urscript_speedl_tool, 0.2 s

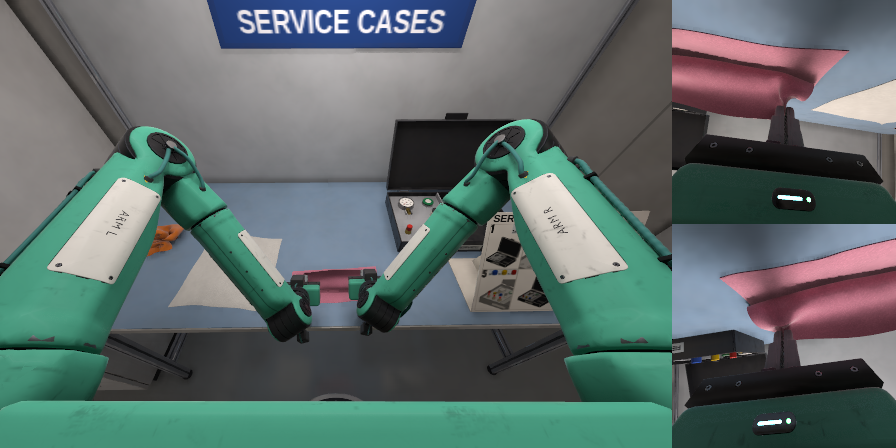R 88 596 363, -1 62 79, -100 1 -2, 2. L -98 596 345, -1 62 78, -100 0 -2, 2. Base. Head 0 46. Camera 660, 0 72 69, 100 0 0

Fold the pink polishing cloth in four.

speedl(in_tool([-0.119, 0.000, 0.026, 0.00, -0.04, 0.06]), a=5) # right
rq_move(255) # right
speedl(in_tool([-0.119, 0.003, 0.026, 0.00, 0.00, 0.00]), a=5) # left
rq_move(255) # left
set_base([0.000, 0.000, 0.00])
set_head([0.00, 0.00])
